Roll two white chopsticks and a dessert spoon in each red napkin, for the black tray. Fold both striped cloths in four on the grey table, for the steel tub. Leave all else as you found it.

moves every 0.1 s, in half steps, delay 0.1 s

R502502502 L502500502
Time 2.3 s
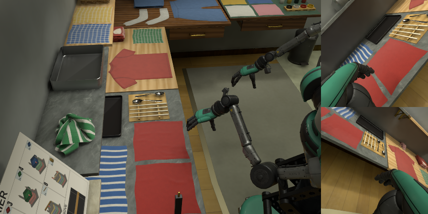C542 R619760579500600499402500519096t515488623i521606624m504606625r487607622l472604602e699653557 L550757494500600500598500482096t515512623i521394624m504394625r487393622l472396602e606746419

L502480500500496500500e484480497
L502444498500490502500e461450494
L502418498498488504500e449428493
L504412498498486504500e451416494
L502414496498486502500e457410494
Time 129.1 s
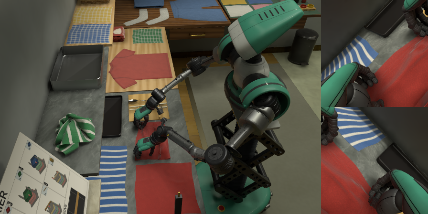C542 R476805541501600500404501471000t516543622i521556625m504554624r488551622l473553609e557750614 L480804493499600499599501488037t514480624i521428625m504427625r487426622l472425610e563732428

Lt501500500
Li500498500
L504510500m500499500
hold
Li501498501m500499501
Lt501499501
Lt501498501i500501501m500501501r500502500l500501500
Lt501494500i500502500m500501500r500506500l500506500
L502510500t501488498i500506499m500504499r500507500l500507500
Lt501487497i500507498m500504499r500506500l500506500
Li500506499m500504499r500504500l500504500
Lt500496499r500503500
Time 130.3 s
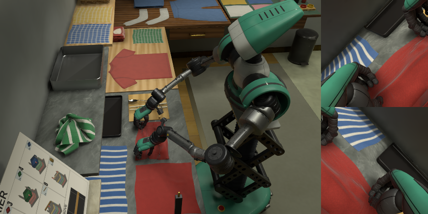C542 R476805541501600500404501471000t516543622i521556625m504554624r488551622l473553609e557750614 L480804493499600499599501488025t516471623i521432625m504431625r487433622l472431610e563733428

Lt500498500i500502500m500502500l500502500
L504508500t500495499i500504500m500503500r500502500
L504510500l500502500
Lt500498500i500502500r500502500l500502500
Li500501500m500501500r500502500l500503500
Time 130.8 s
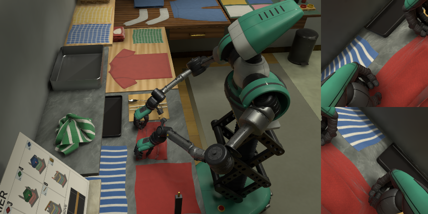C542 R476805541501600500404501471000t516543622i521556625m504554624r488551622l473553609e557750614 L480804492498600499599502488012t516463622i521438624m504435624r487437622l472435610e563733428

L504510500r500502500
Lt500499500i500502500m500502500r500502500l501502500
L504510500t500494498i500504499m500503500r500502500
Lt500493498
L504510500t500493498i500504499m500502500l500501500
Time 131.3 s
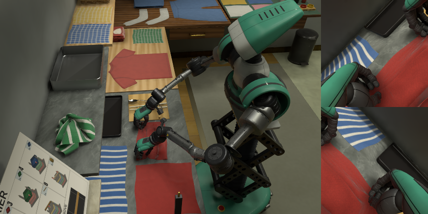C542 R476805541501600500404501471000t516543622i521556625m504554624r488551622l473553609e557750614 L480804492498600499599502488009t516463622i521440624m504437624r487439622l473437610e563733428

Lm500501500r500501500l500502500
L504510500t500497499i499502500m500501500r500502500
Li499502501m500501501
L504510500i500502500l500501500
Lt500498500m500501501r500501500l500501500
Lt501497500i500502500m500501500r500502500l500502500
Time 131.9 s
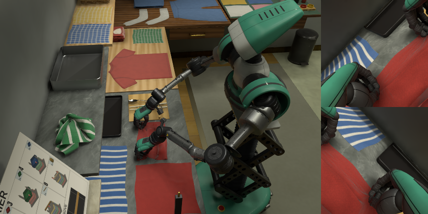C542 R476805541501600500404501471000t516543622i521556625m504554624r488551622l473553609e557750614 L479804493498600499599502488000t516456620i521444623m504442623r487442622l473440610e563733428

L504510500
Li500503500m500501500r500502500l500502500
Lt500496499r500502500l500502500
L504512498i500503499m500502500
hold
Lt501495498i499503499r500501500l500501500
Lm500501500r500501500
hold
Li500504499
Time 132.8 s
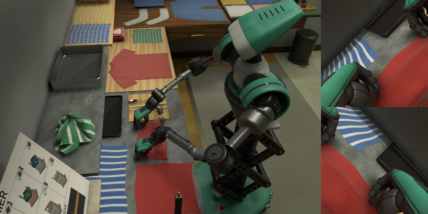C542 R476805541501600500404501471000t516543622i521556625m504554624r488551622l473553609e557750614 L479804493498600500599502488000t515455621i521446623m504445623r487446622l472444610e563733428

L504510498l500501500
R506508503 L504506498
R506502503 L504500500
R504498504 L504494500r500501500
R502492502 L504490500m500501500
R506486499 L506486499
R508484501 L510488501
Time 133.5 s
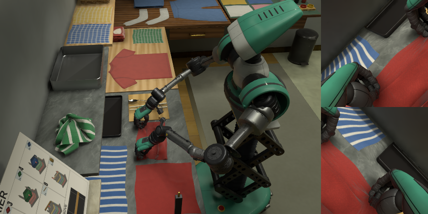C542 R476804541502600501404502471000t516543622i521556625m504554624r488551622l473553609e557750614 L479803492499600499599501488000t515455621i521445624m504445623r487447622l472445610e563732428

R508490501 L510492501t500505504i500500502m499501502r500505500l500506500
hold
L504500500t500503503i500502501m500502501r500501500l500501499
R502500502t501509497 Li500503500m501500500
Lt501493497i500505498m500502499
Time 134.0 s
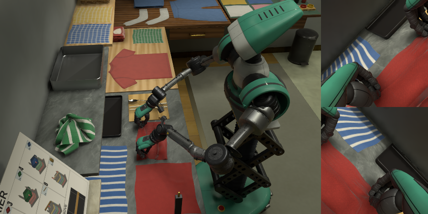C542 R477802541502600501404502471000t516544622i521556625m504553623r488551622l473553609e557750615 L480801492499600499599501488000t515459624i521445626m504446625r487451622l472450610e563731427

R504500500 L504500500t501487495i499507497m500504498
Rm500499500 Lt502484494i499508497m500505499
Rt500492503i500501501m500503502l500499500 Lt501491497i499506498m500503499
R504500502t500497503i500497501m500498502r500496500l500496500 L502500502t501494498i500505498m500501500r500499500
R504496502i500496500m500497501r500499500l500499500 L502496502t501500499i500502499m500499500r500498500l500499500
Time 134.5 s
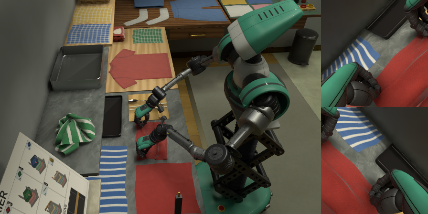C542 R478801541502600501404502471000t515546622i521555625m504554624r488551622l473553609e557749615 L480801492499600499599501488000t515455623i521447626m504449625r487449622l472447609e563731427

R504492502t500500501m500498500l500501500 L502494502t500509501i501495500m500493501r500492500l499493500
R504492500500500502500t501507498i500494498m500498499 L504494502t500507501i500496501m500496501r500497500l500496500
R504494500t502512496i499493498m500498499 L504496502t500509501i500494500m500493500r500493500l500493500
R504494502498500502500t501505498i499496499m500499500 L502494502t500504500i500497500m500498500r500498500l501497500
R504492502 L502494502502500500500t501506500i500495499m500494499r500493500l500493500
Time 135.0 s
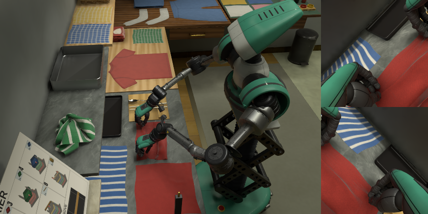C542 R478800541501600501404501471000t515544624i521552626m504552625r488550622l473553609e557749616 L480799493499600499599501488005t514463624i521442626m504444626r487443622l472442609e563731427

R504492502t501503499 L502494502t500503500i500497500m500497500r500497500l500497500
R504494500 L502494502t500506500i500495500m500494500r500494500l500494500
R504494500500500502500 L502494502t500508500i500492500m500491500r500492500l501492500
R504494500 Li500493500
Lm500495500
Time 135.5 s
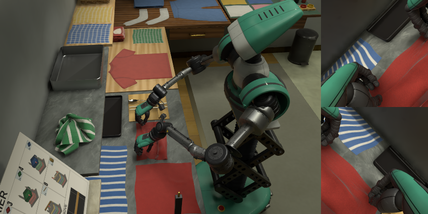C542 R478798541500600500404500471000t514543624i521552626m504552625r488550622l473553610e558749616 L480797493499600500599501488020t515471624i521436625m504436625r487435622l472433609e563730427

L504500502
hold
Ri500497499
hold
hold
Ri500497499
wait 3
Rt501503499
hold
hold
Rt501504498
hold
hold
R500504500t501503499r500501500
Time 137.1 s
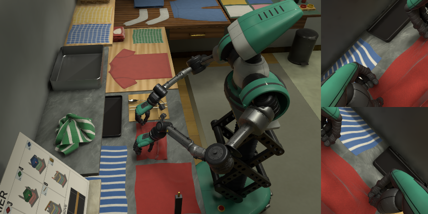C542 R478797541500600500404500471000t514543624i521552626m504552625r488550622l473553610e558749617 L480797493499600500599501488030t515475624i521431625m504431625r487430622l473429609e563730427

R498506502500502500500t501501499i500499499m500500499r500502500l500501500
R498508502500504500500t500494500i500505500m500506500r499507500l500505500
R498508502498504502500t500496500i500503500m500503500r500504500l500504500
R498508502498504502500t500491501i500508500m500508501r500508500l500505499
R498508504500504502500t500496501i500503500m500503500r500503500l500504500
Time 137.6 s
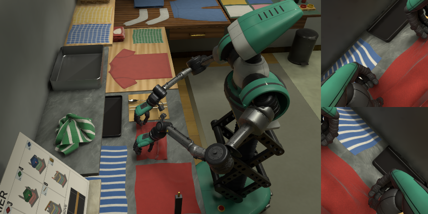C542 R477799541499600499404499473002t514538624i521555626m504555625r488556622l473557609e558749616 L480797493499600500599501488030t515475624i521431625m504431625r487430622l473429609e563730427

R498508502500504500500t501492501i500508500m500508500r500508500l500509500
R498508502500504500500t501498500i500502500m500502500r500502500l500504500
R498506502500504502500t501494500i500506500m500507500r500507500l500507500
R498508502500504502500t500499500i500501500m500501500r500501500l500501500
R498508502500504500500t500494500i500506500m500506500r500506500l500506500
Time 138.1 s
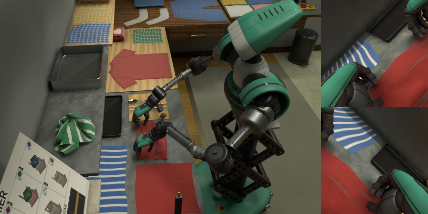C542 R475801542498600499403498477019t515530625i521563626m504564625r488564622l473566609e558750615 L480797493499600500599501488030t515475624i521431625m504431625r487430622l473429609e563730427

R498508500500504500500t500494500i500506500m500506500r500506500l500506500
R500508500
R502510500
R502512502
R502512502
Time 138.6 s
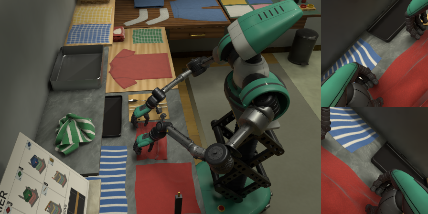C542 R475803542499600499402498479030t515524625i521569626m504570625r488570622l473572609e558751614 L480797493499600500599501488030t515475624i521431625m504431625r487430622l473429609e563730427

hold
hold
R504500500
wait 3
R502502502
R502506502
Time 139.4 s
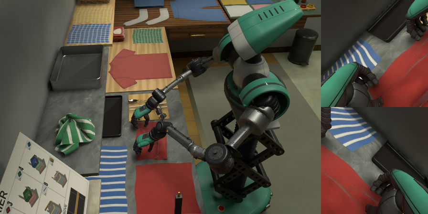C542 R475804542498600499402498479030t515524625i521569626m504570625r488570622l473572609e558751614 L480797493499600500599501488030t515475624i521431625m504431625r487430622l473429609e563730427

R504510502
R504510500
R504512500
Rt500499500 L502502500
Rt501499500
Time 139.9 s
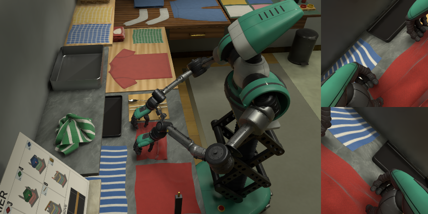C542 R475805542498600499402498479030t514524624i521569626m504570625r488570622l473572609e558752613 L480797493499600500599501488030t515475624i521431625m504431625r487430622l473429609e563730427

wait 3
Rt501502500i500498500m500499500r500496500l500496500
R506510501t501507499i500495499m500498500r500494500l500494500
R508512503t502512497i499493498m500497499r500494500
Rt502515497i499492498m500496499r500496500l500496500
R506510503t502512497m500496499
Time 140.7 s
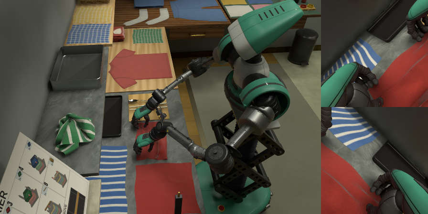C542 R475805542498600499402498479019t515531623i521564624m504567624r488564622l473567609e559752613 L480797493499600500599501488030t515475624i521431625m504431625r487430622l473429609e563730427

R508508501i500496500r500498500l500498500
R510510501t500504499i500497500m500497500r500497500l500497500
Rt500503500i500497500
R508510503t500503500i500497500m500498500r500497500l500497500
R508512503t500503500m500498501
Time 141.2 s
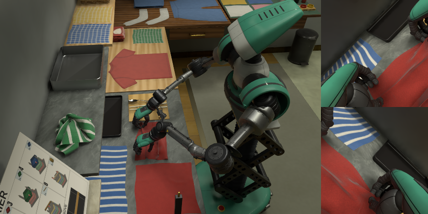C542 R476805542498600499402498479003t516541621i520557623m504562623r488561622l473563609e559752614 L480797493499600500599501488030t515475624i521431625m504431625r487430622l473429609e563730427

R508512503t500503499i500497499m500498500r500497500l499497500
R510512503t500504499i500496499m500497500
Rr500498500l500498500
R508512503
Rt500504499m500498500r500498500l500498500
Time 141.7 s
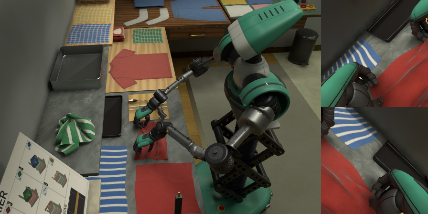C542 R477805542497600499402497479001t517543621i520557624m504559624r488557622l473559609e560752614 L480797493499600500599501488030t515475624i521431625m504431625r487430622l473429609e563730427

hold
Rt500503499
Ri500495499r500499500l500499500
Rt500503499
hold
Rt500504499m500499500r500499500l500499500
R506510501i500495499
R506506501
R506500501t500505499
R504496502i500494498m500499500r500499500l500499500
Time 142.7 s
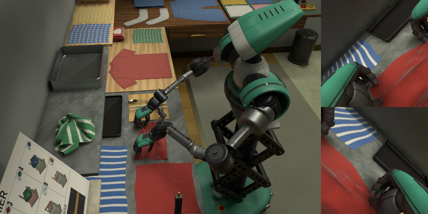C542 R477805542498600499402498479000t516542621i521556624m504557624r488554622l472556609e560752615 L480797493499600500599501488030t515475624i521431625m504431625r487430622l473429609e563730427

R502492502
R502488502t500506498m500498500r500498500
R504490500i499493498l500499500
hold
Rl500499500
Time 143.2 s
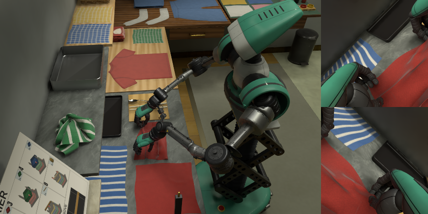C542 R477803542498600499402498479000t516543622i521556625m504555624r488553622l473555609e559751615 L480797493499600500599501488030t515475624i521431625m504431625r487430622l473429609e563730427

Rt501507498l500499500
Ri500493498m500499500r500499500
Ri500492498l500499500 L496504500500498500500
Rl500499500 L484510499500494500500
Rt501508497i500491497m500499500r500499500l500498500 L474516498500492502500t500501500i500499500r500499500l500499500
Rm500499500r500499500 L470518497500492502500
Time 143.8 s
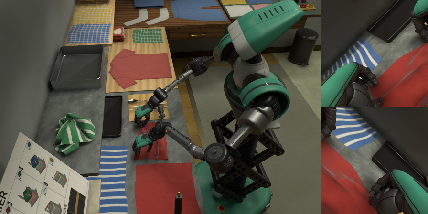C542 R477803542498600499402498479000t516543623i521556626m504554624r488551622l473554609e559751615 L478798493499600500600501490030t515475624i521431625m504431625r487430622l473428609e562731428

L478516498500494502500
Rm500499500r500499500 L492514499
L502514500
L504512500
R502500502 L504510500
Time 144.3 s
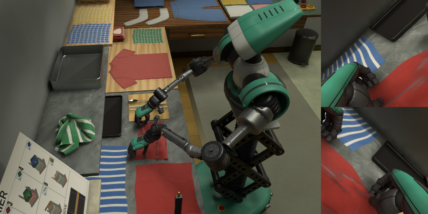C542 R477803542498600499402498479000t516543622i522556625m504553624r488550622l473552609e559751615 L473802493498600500600502494031t515476624i521430625m504431625r487429622l473428609e560733432

hold
Rt501509497
hold
Ri499491497
Rm500499500
Rl500499500
Rr500499500 L504504502
L504508502
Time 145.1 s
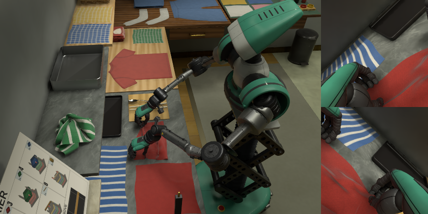C542 R477803542498600499402498479000t516543623i521556626m504553624r488550622l473552609e559751615 L473803493498600500600502494031t515476624i521430625m504431625r487429622l473428609e560733432

Ri499490497 L504510500
L502510500
Rm500498499 L504512500
Rt501510496
Rr500499500l500499500 Lm500499500
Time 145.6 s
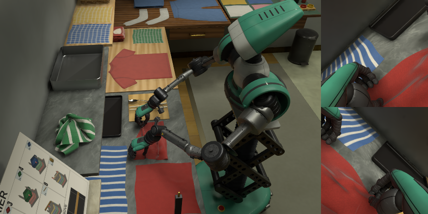C542 R477803542498600499402498479000t516543623i521555626m504552624r488549622l473551609e559751615 L473804493498600501600502494031t514477624i521430625m504431625r487429622l473428609e560734432

Lm500499501
Lt501499501
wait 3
Lt501498500i500502500m500501500r500502500l500502500
L506512499t501494499r500506500l500506500
L508510499t501490498i500504499m500503499r500506500
L508510497t502485497i500506499m500504499r500505500
L508510497t502486496m500504499l500502500
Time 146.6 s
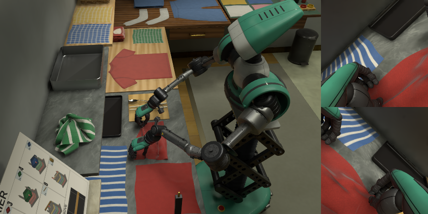C542 R477803542498600499402498479000t515543623i521555626m504552624r488548622l473550609e559751615 L473804493498600500600502494026t515474624i521432625m504432625r487434622l473432609e560734432

Lt501490497i500505499r500502500l500502500
L510510499t500494498m500503500r500502500l500503500
L512510499i500503500r500502500
Lt500498500r500502500
L510510499i500502500m500501500r500502500l500502500
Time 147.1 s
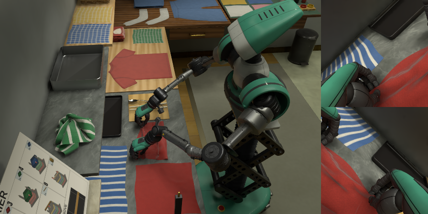C542 R477803542498600499402498479000t515543623i521555626m504552624r488548622l473550609e559751615 L474804493498600501600503494005t516458620i521439624m504438624r487438622l473436609e561734432

L510512499t500498500i500502500m500501500r500502500
L512512499t500498500i500502500m500502500r500502500l500502500
Lt500498500r500502500l500502500
L510512497t500498500i500501500
Li500502500m500501501r500502500l500502500
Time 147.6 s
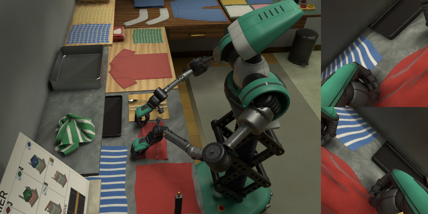C542 R477803542498600499402498479000t515543623i521555626m504552624r488548622l473550609e559751615 L475804493497600501600503494000t516457621i521442623m504440623r487441622l473439609e562734431

Lt500497500m500501501
hold
Lt500498500m500501501r500502500l500502500
Lt499500500r500502500
Ll500502500
Lt500496498i500504499m500501500r500502500
Lt501495498
Lm500501500
hold
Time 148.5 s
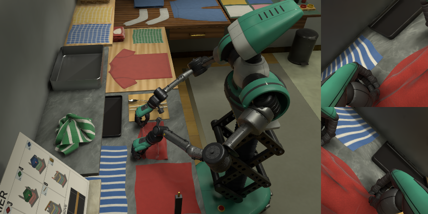C542 R477803542498600499402498479000t515543623i521555626m504552624r488548622l473550609e559751615 L475804493497600501600503494000t516456621i521443624m504444624r487446622l472443609e562734431

L508506499
L508498499l500501500
L506492497i499504499
L504488498t501495498
L504490500
hold
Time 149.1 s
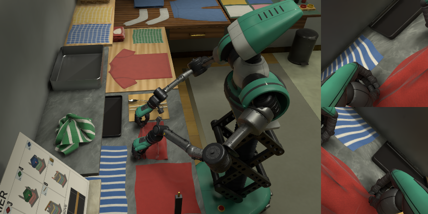C542 R477803542498600499402498479000t515543623i521555626m504552624r488548622l473550609e559751615 L475802492498600500600502494000t515456622i521443624m504444624r487446622l472444609e562734430

Lt501494498
hold
R504500500500500502500
R508494501498498504500 L510494501500500504500m500501500
R514486503499496506500 L516486501501502506500i500505499
R514482503499496508500 L520482500499502508500
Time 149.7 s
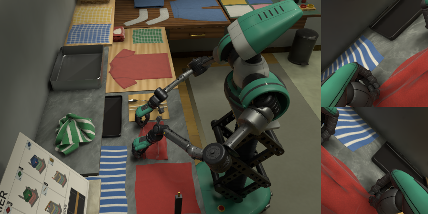C542 R478802542497600499403496478000t515543623i521555626m504552624r488548622l473550609e561751617 L476801493497600501600503494000t515456622i521443624m504445624r487446622l472444609e563733429

R514482503499496508500 L518480498499502508500r500501500l500501500
R514482505499496508500 L518482500501502508500m500501500
R516484505499496506500 L518482498501502508500t501493498
R518486502499496506500 L520486500501502506500
R520490502499498508500 L522488500501502506500r500501500
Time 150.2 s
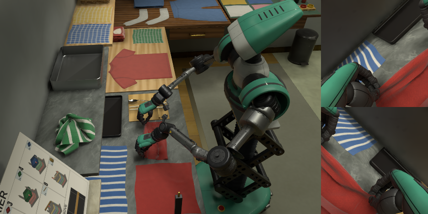C542 R480797543490599497404490474000t515543623i521555626m504552624r488548622l473550609e563751620 L480796493490599501599510492000t515456622i521443625m504445624r487447622l472445609e566733425

R522492502497498508500 L524490502501502508500i500506498m500502499l500501500
R522492504497498506500 L526490502501502508500t501493497
R522492504499498506500 L526492502501502508500
R520490502499498508500 L524492502501502508500
R522492502499498508500 L524492502501502506500
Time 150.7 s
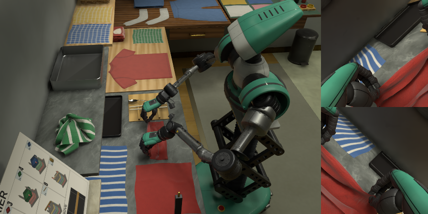C542 R486794544483598495405482473000t515543623i521555626m504552624r488548622l473550609e568750626 L485793493482598502598518491000t516456622i521443625m504445624r487447622l472446609e571733421

R522492502499498506500 L524490502501502506500e502494496
R522492502499498506500 L524490502501502508500
R520492502499498506500 L522490502501502508500
R514496503498500504500
L506498501
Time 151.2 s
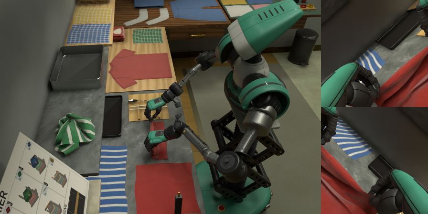C542 R490791544477597493407476472000t515543623i521555626m504552624r488548622l473550609e571750628 L490790493476597502597524489000t516456622i521443625m504445624r487447622l472446609e574732418

hold
hold
hold
hold
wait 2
R512496501500500504500 L514496501500500502500
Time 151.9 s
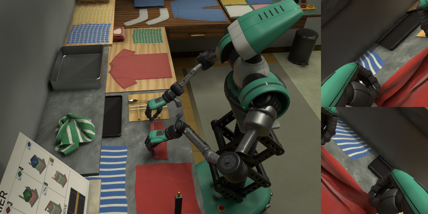C542 R490791544477597493407476472000t515543623i521555626m504552624r488548622l473550609e572750629 L491790493476597502596524489000t516456622i521443625m504445624r487447622l472446609e574732418

R522492502499500506500 L524492500501500506500
R526492504499500506500 L528490499501500506500
R526492504499498506500 L528488501501500506500
R525494506499500506500e503494508 L526488502501500506500
R524494504499500506500 L526492502501500506500
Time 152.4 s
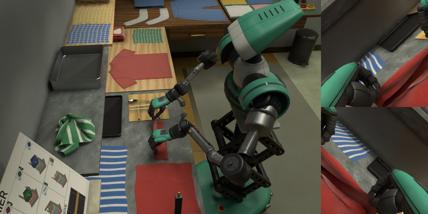C542 R495789544473596492408471472000t515543623i521555626m504552624r488548622l473550609e575749631 L495787494472596503595528489000t516456622i521443625m504445624r487447622l472446609e578732416

R524498504498500504500 L526498502501500506500
R524504504498500504500 L526504502501500506500
R524506504498500504500 L528508501500500504500
R524508502498500504500 L528508501500500504500
R524508502499500506500 L526508502500500504500
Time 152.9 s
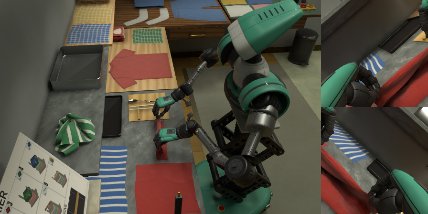C542 R501788545468594490410466473000t515543623i522555626m504552624r488548622l473550609e580748635 L502787494467594504594533489000t516456622i521443625m504445624r487447622l472446609e583733414

R524508504 L526508502500500504500
R524506504498500504500 L526508504501500506500
R522506502498500504500 L526508502
R522514502500500504500 L524512502500500504500
R522518502 L522518502e498504502
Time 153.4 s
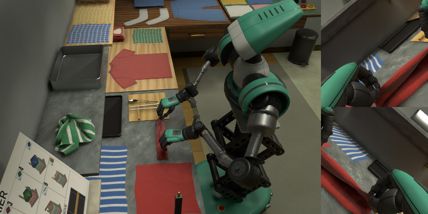C542 R506790545464593489411463473000t515543623i522555626m504552624r488548622l473550609e584748636 L508788495463593504592537489000t516456622i521443625m504445624r487447622l472446609e586735413

R522520504500500502500 L522522502500500502500
R520520504498500502500 L520520502500500502500
R520520502498500502500 L520520502500500502500
R520520502500500502500 L520520500500500504500
R520520502500500502500 L520522500
